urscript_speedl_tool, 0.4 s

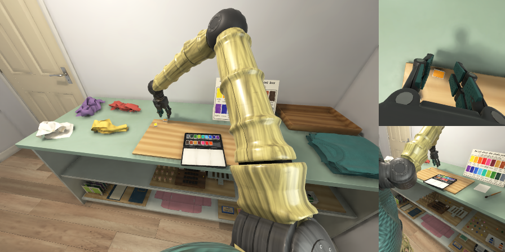R -168 505 841, 9 94 33, 97 0 -26, 47. Base. Head -40 36. Camera 572, 0 59 81, 100 0 0

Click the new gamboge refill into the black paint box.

speedl(in_tool([-0.008, -0.002, 0.016, 0.02, 0.01, 0.00]), a=5)
rq_move(148)
set_base([0.000, 0.000, 0.000])
set_head([0.00, 0.00])
